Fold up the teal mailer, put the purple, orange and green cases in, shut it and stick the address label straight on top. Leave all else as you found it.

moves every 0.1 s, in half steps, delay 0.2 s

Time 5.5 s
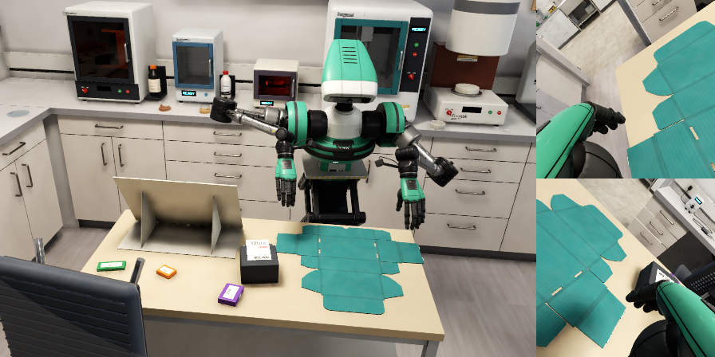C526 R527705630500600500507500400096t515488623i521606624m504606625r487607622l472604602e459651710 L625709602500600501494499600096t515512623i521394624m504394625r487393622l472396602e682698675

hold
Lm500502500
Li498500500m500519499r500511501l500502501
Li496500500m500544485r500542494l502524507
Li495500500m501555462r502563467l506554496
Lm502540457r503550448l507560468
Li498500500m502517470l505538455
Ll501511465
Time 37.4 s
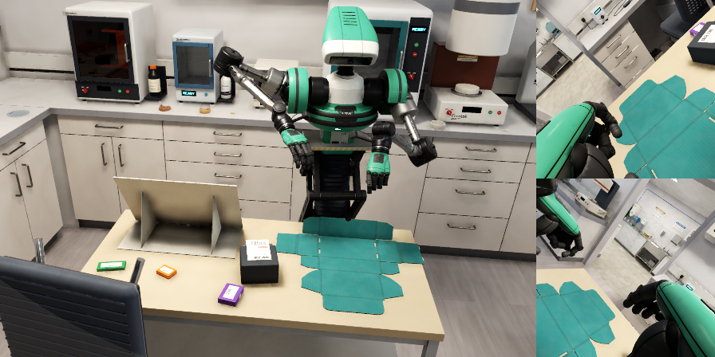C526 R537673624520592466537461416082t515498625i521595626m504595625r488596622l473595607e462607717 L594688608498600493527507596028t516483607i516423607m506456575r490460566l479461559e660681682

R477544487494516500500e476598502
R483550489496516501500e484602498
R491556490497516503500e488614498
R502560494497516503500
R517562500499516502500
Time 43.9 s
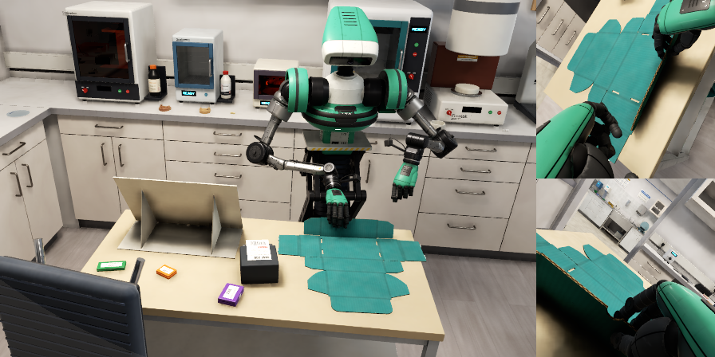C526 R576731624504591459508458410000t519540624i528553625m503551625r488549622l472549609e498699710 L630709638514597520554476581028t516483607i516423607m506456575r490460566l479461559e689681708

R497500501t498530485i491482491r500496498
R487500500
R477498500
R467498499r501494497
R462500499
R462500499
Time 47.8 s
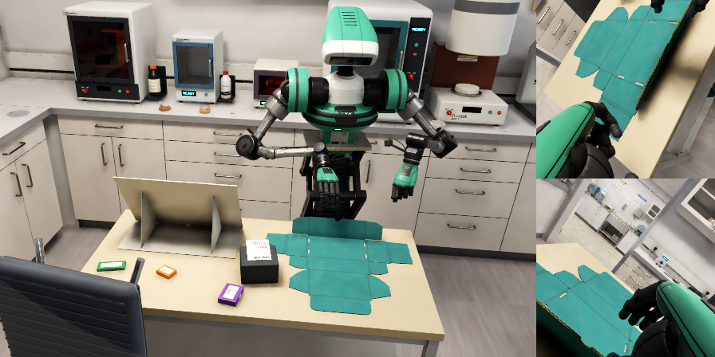C526 R567709629505590457508457410043t515518625i521575626m504576625r487576621l472578609e487693710 L630709638514597520554476581028t516483607i516423607m506456575r490460566l479461559e689681708

hold
B502503496
B506512486
B513525471
B521538456
L513504494 B527547445
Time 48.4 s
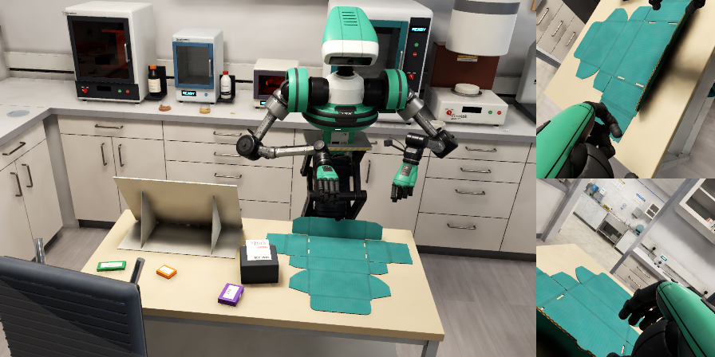C526 R566709628504590457506457410043t515518625i521575626m504576625r487576621l472578609e491693712 L629708636515597519556476579028t516483607i516423607m506456575r490460566l479461559e693681701

B530552439
B531552437
B529550440
B525544447
B519534459
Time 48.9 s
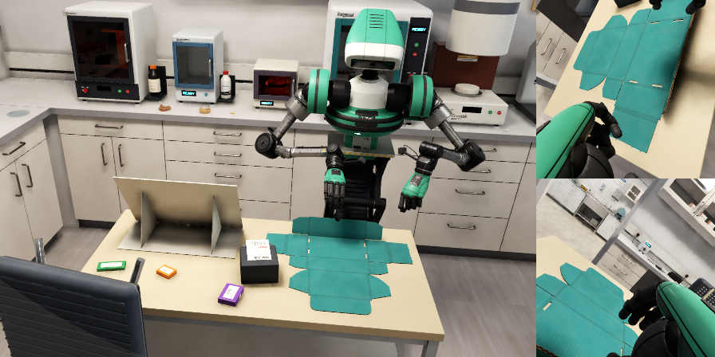C526 R571709619495590457488457411043t515518625i521575626m504576625r487576621l472578609e513693717 L635709614518597516571476566028t516483607i516423607m506456575r490460566l479461559e708681665

B512522474
hold
hold
hold
hold
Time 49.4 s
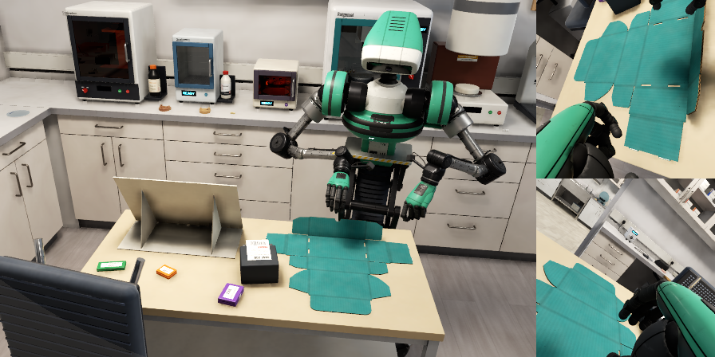C526 R572709615490590458479457412043t515518625i521575626m504576625r487576621l472578609e522693718 L634709602519597515577476559028t516483607i516423607m506456575r490460566l479461559e712681650

hold
hold
hold
hold
R491506497509480503500 L477510551500490500500
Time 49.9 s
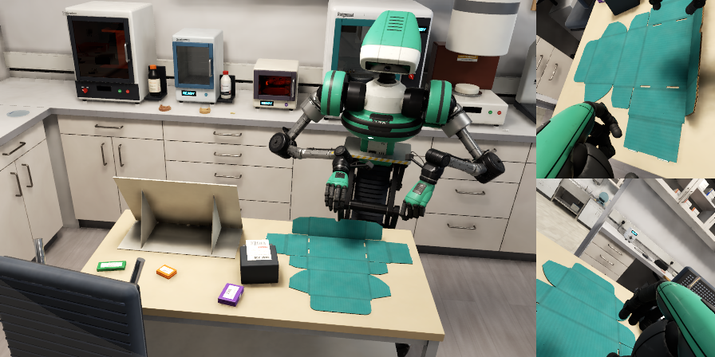C526 R571709615491590458479457412043t515518625i521575626m504576625r487576621l472578609e522693718 L634709603519597514577476559028t516483607i516423607m506456575r490460566l479461559e712681650

R487512489517458506500t500494500i500506500m500505500r500506500l500506500 L459526596500482500500
R482514485523448508500t500489500i500512500m500511500r500511500l500511500 L447540619500478500500
R481514487523446508500 L444544614500476500500
R482514485523446508500 L448554598502476501500
R484514486523446506500 L452562581502476501500
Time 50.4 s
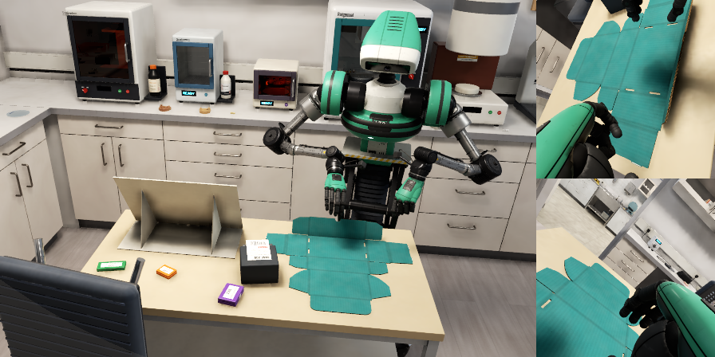C526 R569712614496594467506468406058t515511625i521584626m504584625r487584621l472588610e512682716 L626714622517597516569476568028t516483607i516423607m506456575r490460566l479461559e710688657

R484514486523446506500 L461558560500478500500
R484514486521446506500 L472546543500480500500
R485514484521448506500 L484526522500486500500
R485514484523448506500
R486514485523446508500 L500500500
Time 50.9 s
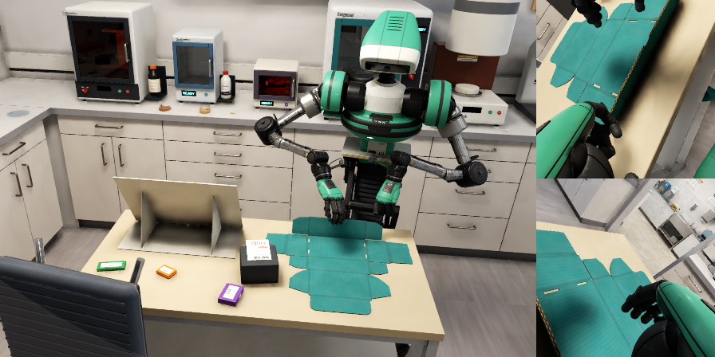C526 R565716611501599486551487415065t515507625i521587626m504587625r487587621l472589609e505671707 L616728639514597520554476580028t516483607i516423607m506456575r490460566l479461559e703696665

R488512485521450507500
R494506492512468502500
R499502497504486499500
hold
hold
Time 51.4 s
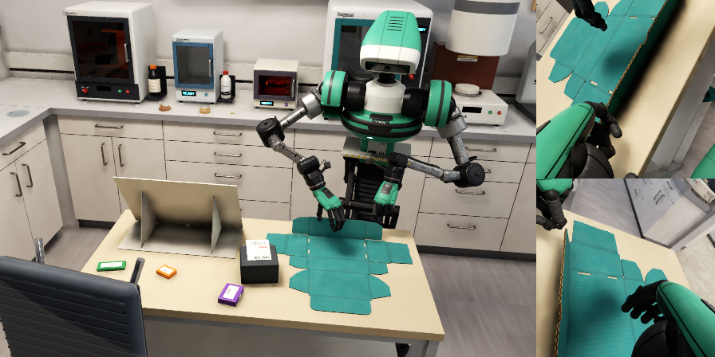C526 R562719608498600501579502439065t515507625i521587626m504587625r487587621l472589609e508670696 L615728639514597520553476581028t516483607i516423607m506456575r490460566l479461559e703696665

hold
hold
L501500498
R500500500 L501500498
hold
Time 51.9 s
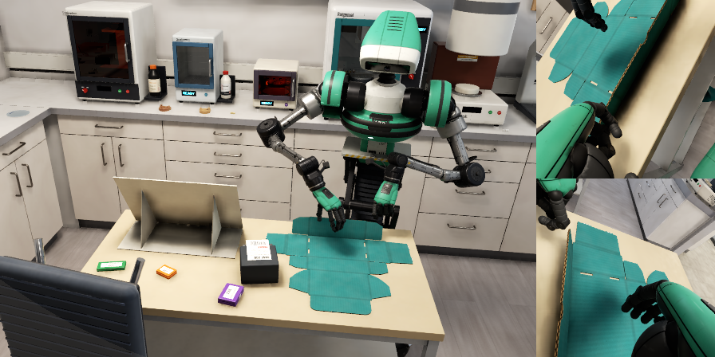C526 R562719608498600501580502439065t515507625i521587626m504587625r487587621l472589609e509670696 L615728639514597520553476581028t516483607i516423607m506456575r490460566l479461559e703696665

hold
R500528500 L499506497
R498556499 L495514496
R497572501
R497566503 L498504499
